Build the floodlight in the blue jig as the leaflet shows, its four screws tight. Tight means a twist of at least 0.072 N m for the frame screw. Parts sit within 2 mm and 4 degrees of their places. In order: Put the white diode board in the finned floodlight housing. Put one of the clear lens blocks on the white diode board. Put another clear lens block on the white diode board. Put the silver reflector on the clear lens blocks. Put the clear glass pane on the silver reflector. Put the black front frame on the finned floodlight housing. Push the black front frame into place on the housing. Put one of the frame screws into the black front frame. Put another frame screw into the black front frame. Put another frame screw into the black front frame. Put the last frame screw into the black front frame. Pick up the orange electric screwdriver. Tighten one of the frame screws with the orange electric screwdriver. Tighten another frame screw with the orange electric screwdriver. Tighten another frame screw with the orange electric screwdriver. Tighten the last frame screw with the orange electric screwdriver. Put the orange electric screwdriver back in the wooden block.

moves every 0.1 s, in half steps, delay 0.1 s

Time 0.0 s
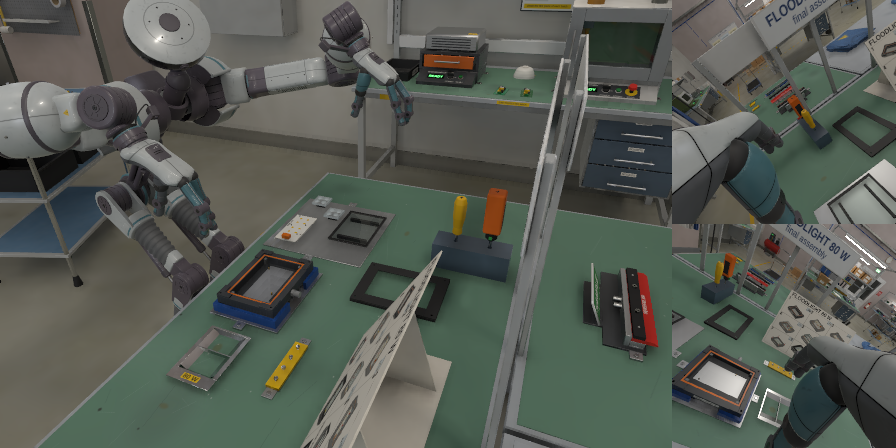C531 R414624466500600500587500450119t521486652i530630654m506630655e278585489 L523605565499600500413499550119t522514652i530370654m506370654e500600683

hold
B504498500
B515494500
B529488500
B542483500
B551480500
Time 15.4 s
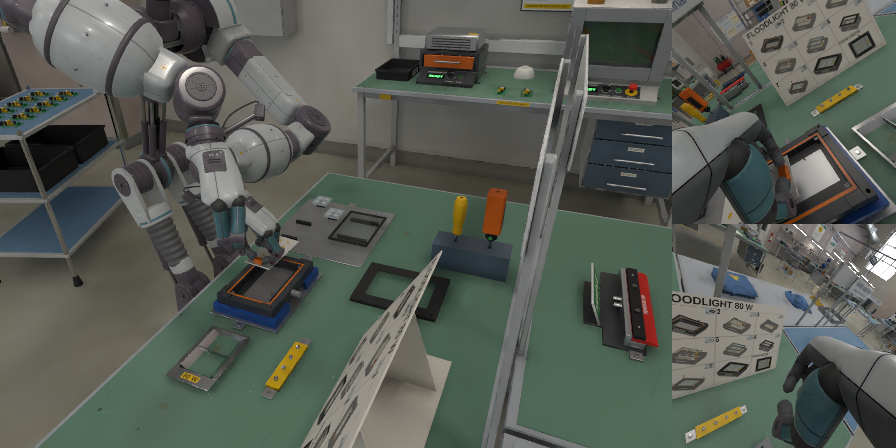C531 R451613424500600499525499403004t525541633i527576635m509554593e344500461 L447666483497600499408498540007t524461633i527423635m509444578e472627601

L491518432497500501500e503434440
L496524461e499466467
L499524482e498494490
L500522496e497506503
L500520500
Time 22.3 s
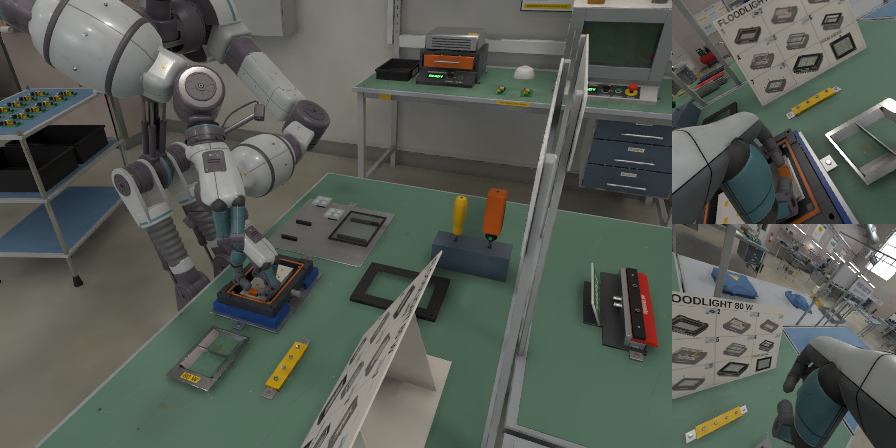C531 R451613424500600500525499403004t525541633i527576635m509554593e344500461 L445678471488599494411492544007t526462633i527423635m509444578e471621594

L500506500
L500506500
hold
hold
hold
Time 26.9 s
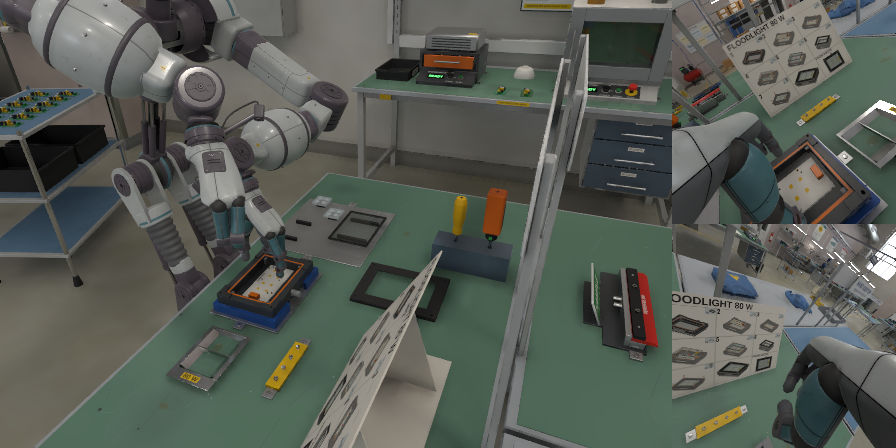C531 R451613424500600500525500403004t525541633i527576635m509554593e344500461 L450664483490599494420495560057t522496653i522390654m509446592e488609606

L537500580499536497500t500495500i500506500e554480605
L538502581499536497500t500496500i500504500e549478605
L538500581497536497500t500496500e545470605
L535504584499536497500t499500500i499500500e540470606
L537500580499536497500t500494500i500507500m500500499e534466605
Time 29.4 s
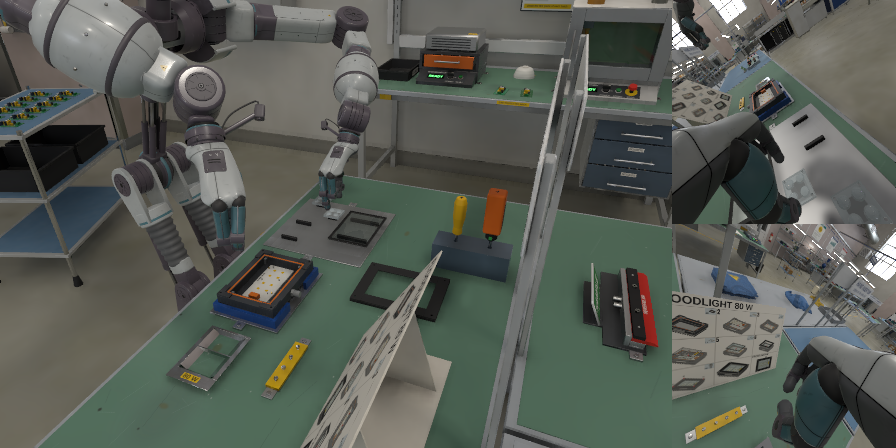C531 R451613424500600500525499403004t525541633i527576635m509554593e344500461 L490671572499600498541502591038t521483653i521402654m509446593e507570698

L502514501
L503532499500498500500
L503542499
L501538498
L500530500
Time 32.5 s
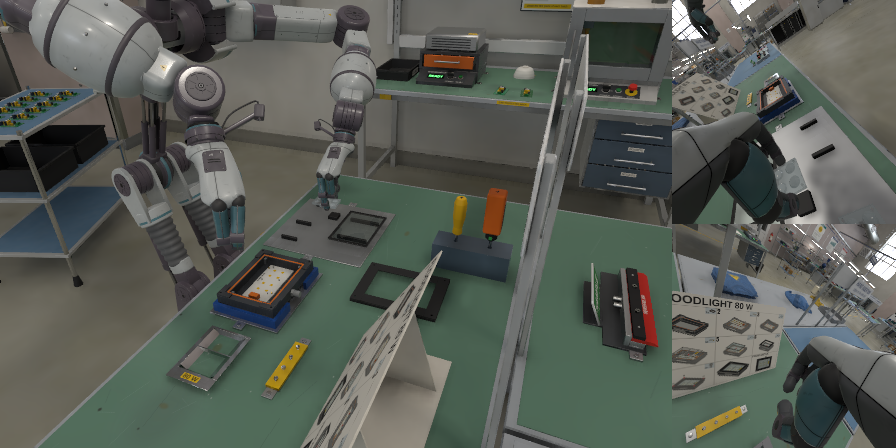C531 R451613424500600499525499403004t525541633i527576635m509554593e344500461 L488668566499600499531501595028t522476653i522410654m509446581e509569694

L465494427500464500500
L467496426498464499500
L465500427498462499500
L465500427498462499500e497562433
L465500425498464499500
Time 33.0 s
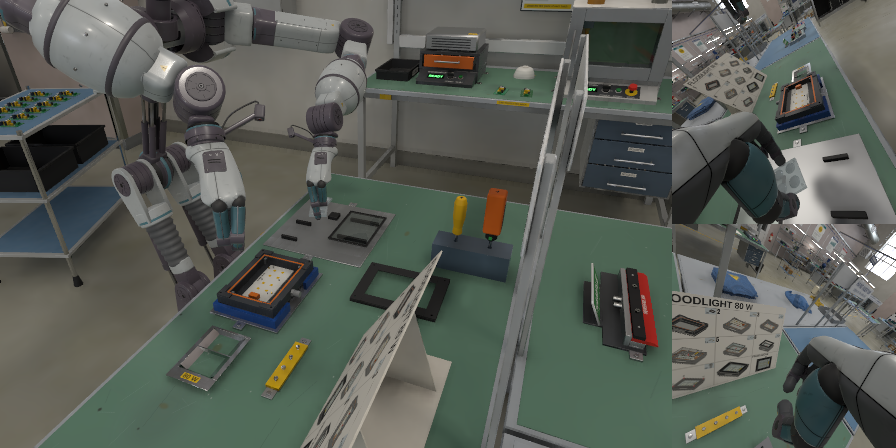C531 R451613424500600499525499403004t525541633i527576635m509554593e344500461 L479666547499600499499501600028t522476653i522410654m509446581e511579679

L468500424499464497500
L465502425499462497500
L465502427499462497500e484552408
L464502429501464498500e482544404
L465500427501464498500e477542400
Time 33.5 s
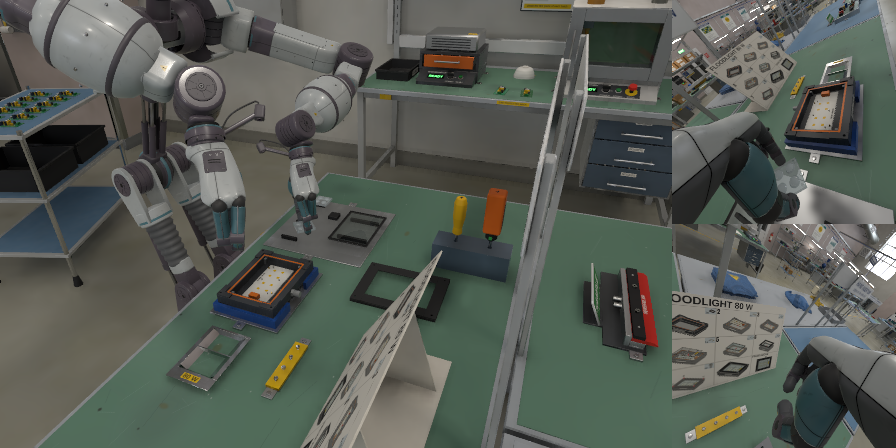C531 R451613424500600499525499403004t525541633i527576635m509554593e344500461 L470666527500600499465501594028t522476653i522410654m509446581e508594657

L465504427501464498500e471542397
L465502425499464497500e465538397
L465502427499464497500e461536397
L465502427501464498500e455532395
L465504427500464500500e451530395
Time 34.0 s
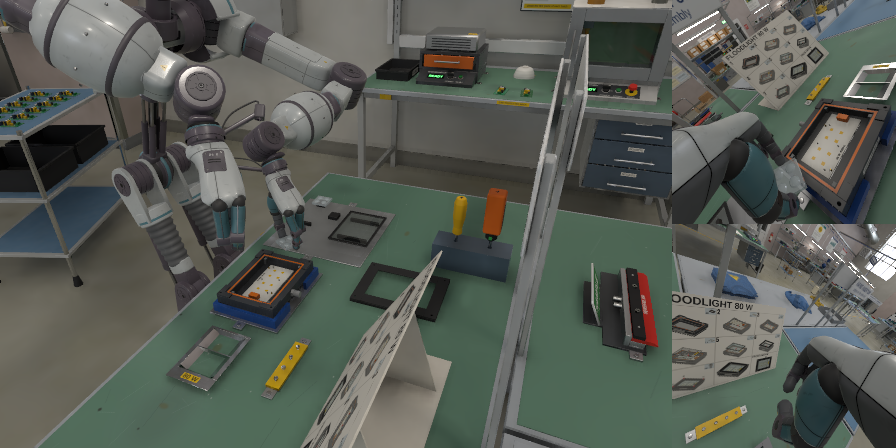C531 R451613424500600499525499403004t525541633i527576635m509554593e344500461 L462665507501600498437502577028t522476653i522410654m509446581e501604631

L465502427501464498500e445526397
L464504429501464498500e438524398
L466508430501464498500e434522403
L469516436501468498500e435520416
L475524449501474498500e441518432
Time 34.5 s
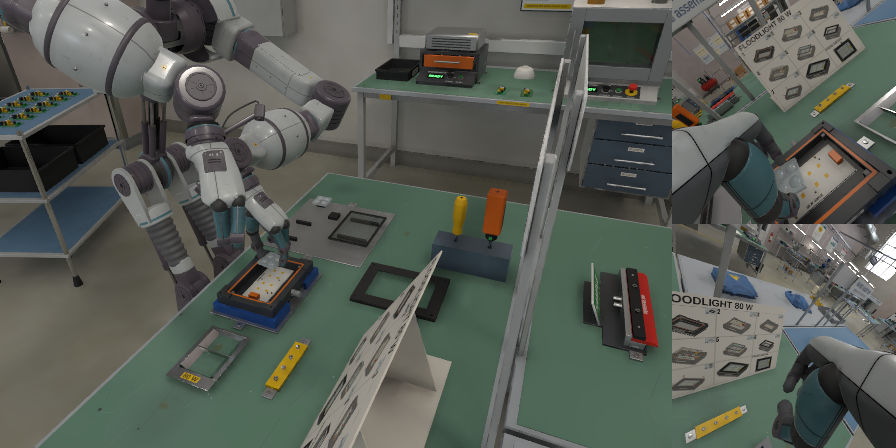C531 R451613424500600499525499403004t525541633i527576635m509554593e344500461 L453666488501600499415501552028t522476653i522410654m509446581e486610604

L483526468501484498500
L493528486500492500500
L499526497
L500520500
L500512500
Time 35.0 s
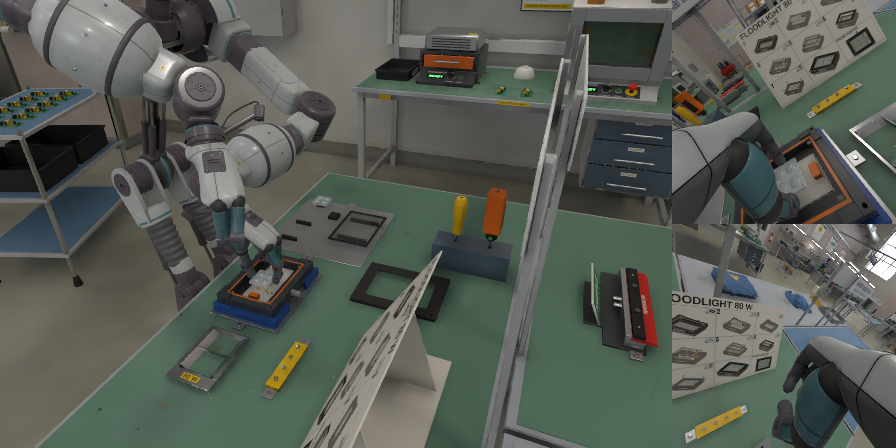C531 R451613424500600499525499403004t525541633i527576635m509554593e344500461 L449673480501600500408501540028t522476653i522410654m509446581e477614595

hold
hold
hold
hold
L499502502
L499506502502498501500
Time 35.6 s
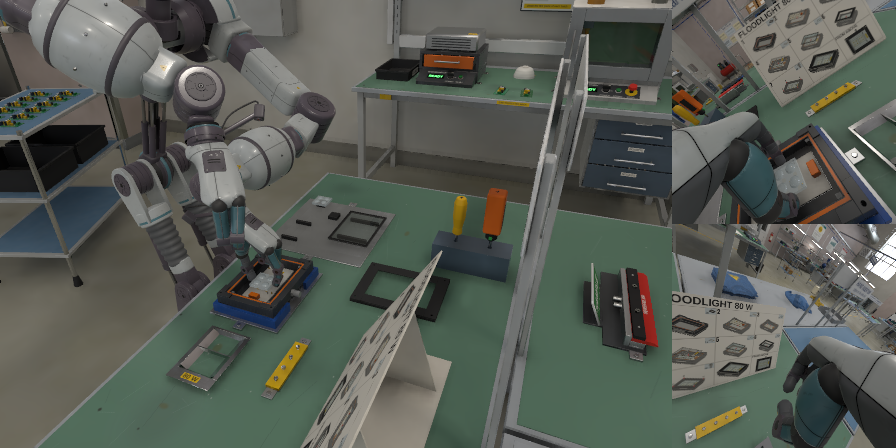C531 R451613424500600500525499403004t525541633i527576635m509554593e344500461 L449674480501600499409502540028t522476653i522410654m509446581e476615595

L499506502501498503500
L500506500501498503500
hold
L500504500502500501500
L500504500
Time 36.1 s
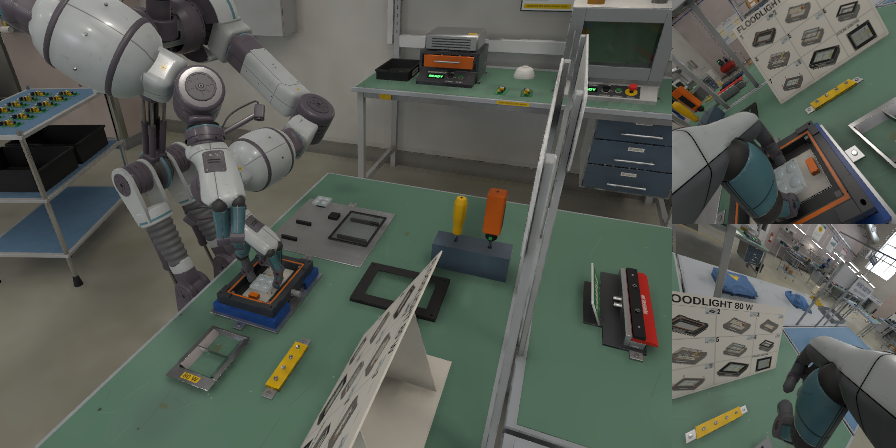C531 R451613424500600500525499403004t525541633i527576635m509554593e344500461 L449676481500600500408500539028t522476653i522410654m509446581e476616595

L500506500
hold
L500504500
L500504500
L500506500
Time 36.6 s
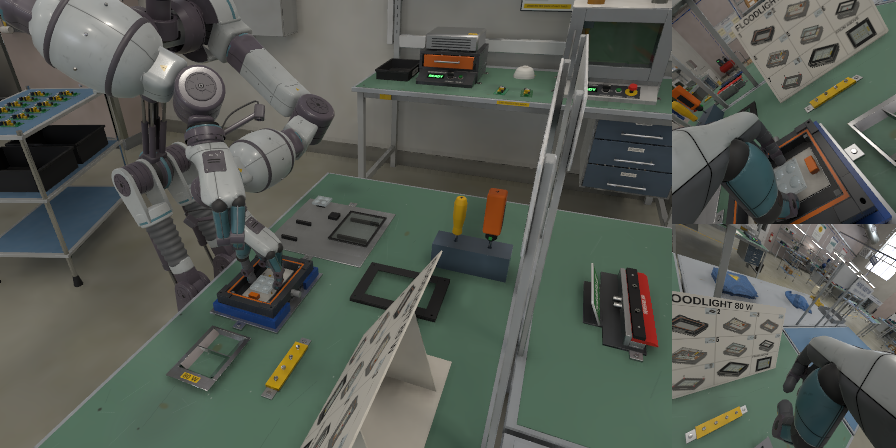C531 R451613424500600499525499403004t525541633i527576635m509554593e344500461 L449677481500600501408499539028t522476653i522410654m509446581e475617595

L500506500
L500500500
hold
hold
hold
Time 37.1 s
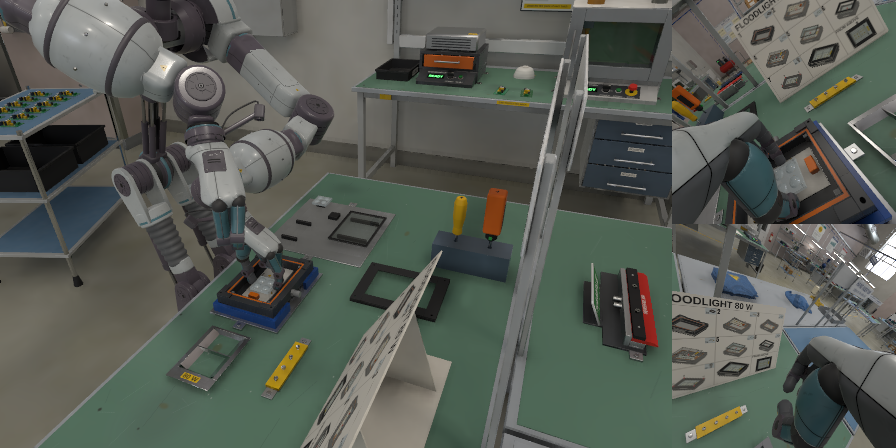C531 R451613424500600499525499403004t525541633i527576635m509554593e344500461 L449677481500600501408500539028t522476653i522409654m509446581e475617595

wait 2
Lm500499500
Lt500497500i500502500
Lt500501500i500499500m500501500
Lm500501500
Lt500501500i500499500
Lt500501500i500499500
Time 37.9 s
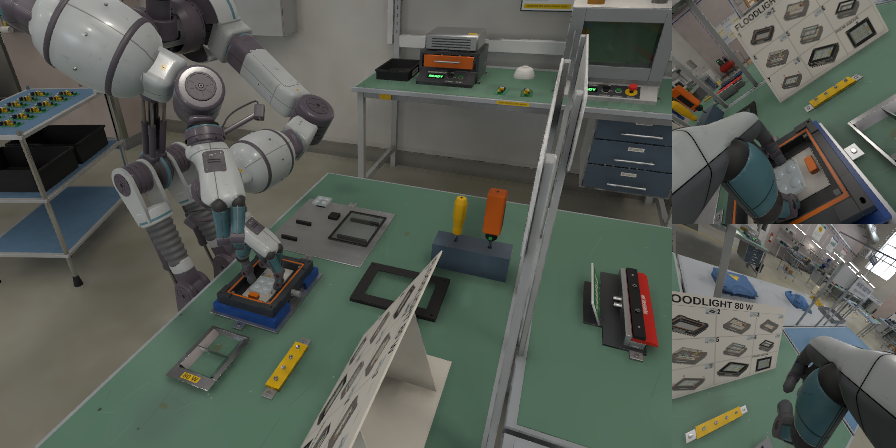C531 R451613424500600499525499403004t525541633i527576635m509554593e344500461 L449677481500600501408499539030t521477653i522408654m509446581e475617595

Lt500502500i500498500
hold
Li500498500
L500496500i500499500
L500488500
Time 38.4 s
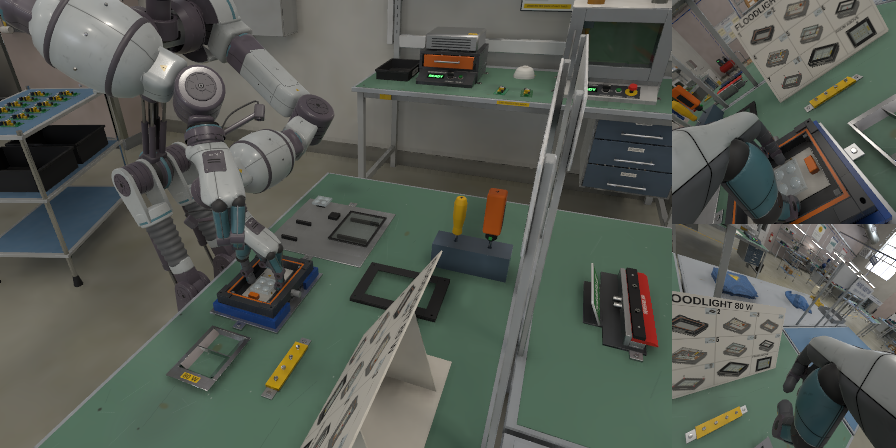C531 R451613424500600500525499403004t525541633i527576635m509554593e344500461 L449677481500600501408499539032t521479653i522406654m509446581e475617595

L500476500m500500504
L500464500m500500507
L500458500i499499500m500500508
L500462500m500500507
L500474500
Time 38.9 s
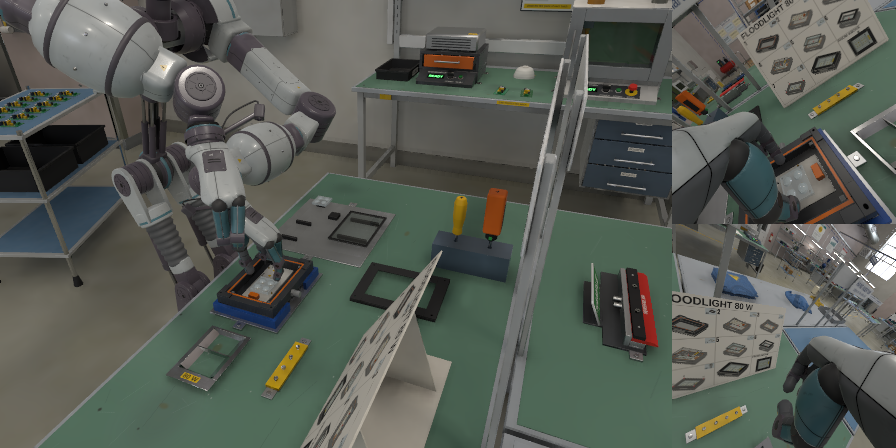C531 R451613424500600500525499403004t525541633i527576635m509554593e344500461 L449669481500600501408500539033t521479653i522405654m509446589e476615594

hold
Lm500499501
hold
Li500499500m500500501
L502494510t500503500i500497500e508492506
L505486522e519490515
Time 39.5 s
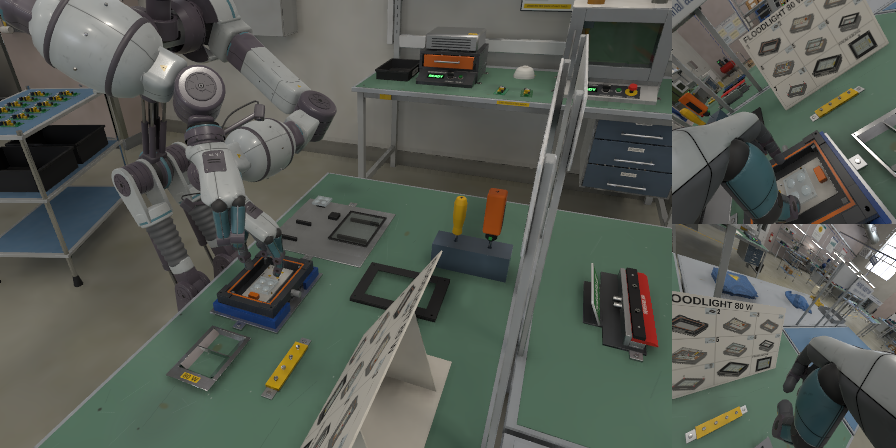C531 R451613424500600500525499403004t525541633i527576635m509554593e344500461 L449667481500600501408499539034t521479653i521404654m509446593e477614594

L513486545e530496535
L521494571500500500500e539506559
L529496592e546508579
L530500603500500500500e547508591
L531502608e544506597
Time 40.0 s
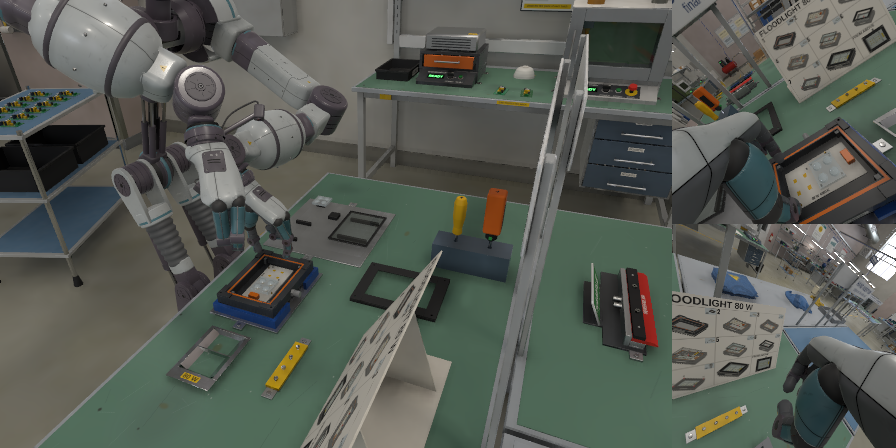C531 R451613424500600500525500403004t525541633i527576635m509554593e344500461 L454664498500600500408500539037t521482653i521402654m509446593e485613606

L531504608e541504599
L532502609e538500600
L532504609e535498603
L532502609501500498500e531494606
L532502609e525490610
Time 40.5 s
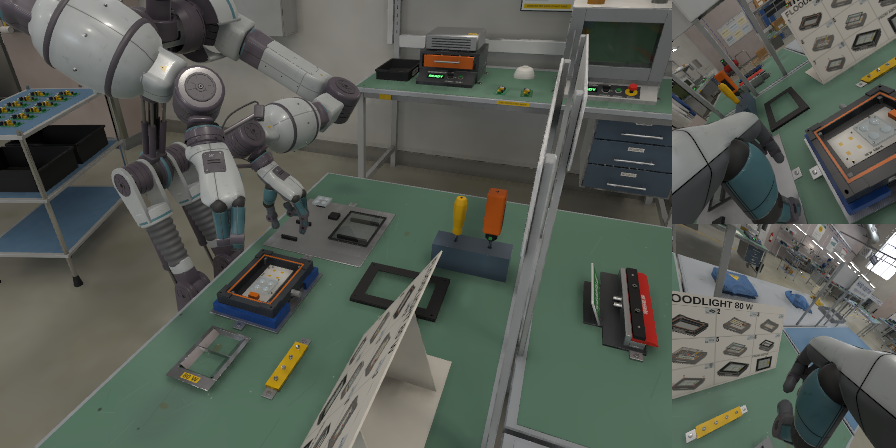C531 R451613424500600500525500403004t525541633i527576635m509554593e344500460 L462665526501600500408501540037t521482653i521402654m509446593e496614633

L530502610e522486613
L531502608e517482615
L531502608e513478618
L532502609e508474620
L531502608500498500500e500472623
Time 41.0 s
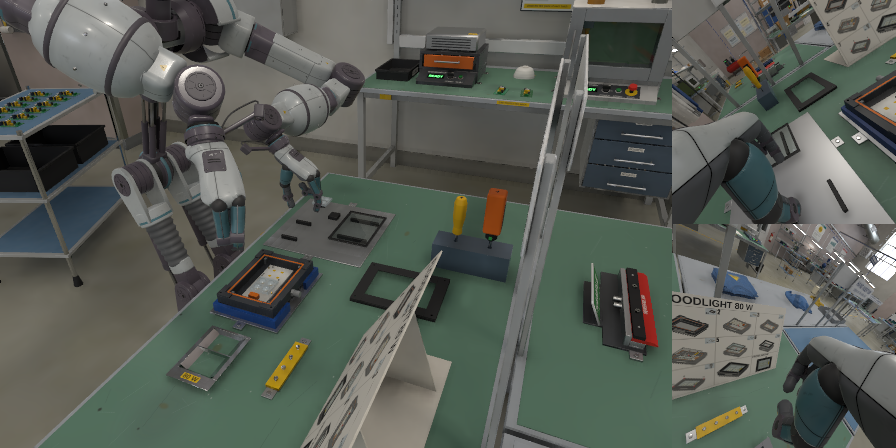C531 R451613424500600500525500403004t525541633i527576635m509554593e344500461 L470665556501600499408502540037t521482653i521402654m509446593e501610664

L531502606e495466625
L531502606e488462626
L531504606e480460627
L526506595e476460612
L523508576e475464590
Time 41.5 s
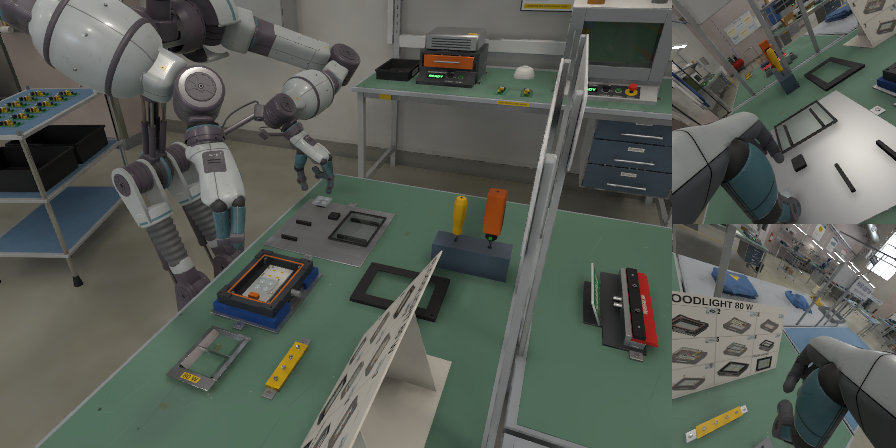C531 R451613424500600500525500403004t525541633i527576635m509554593e344500461 L478665584502600499408502539037t521482653i521402654m509446593e499601698

L516518549
L507530523
L502528505
hold
hold
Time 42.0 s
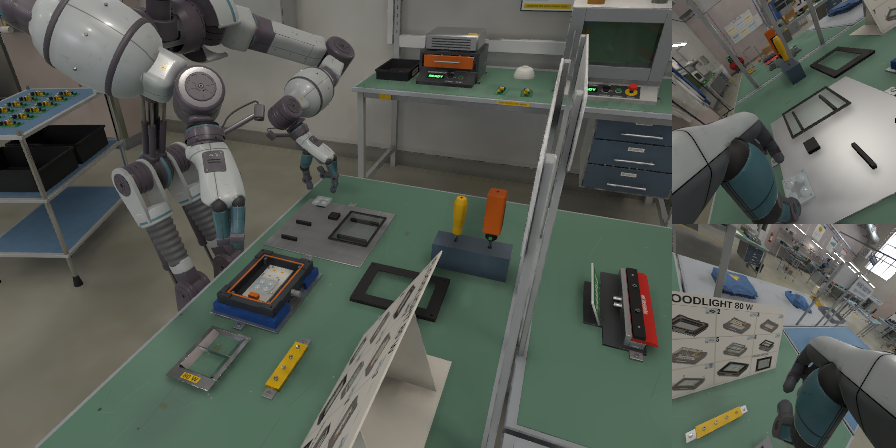C531 R451613424500600500525499403004t525541633i527576635m509554593e344500461 L481671593501600499408502539037t521482653i521402654m509446593e494597712

hold
L499504502
L501516503501502498500
L501532503501504498500
L502540501
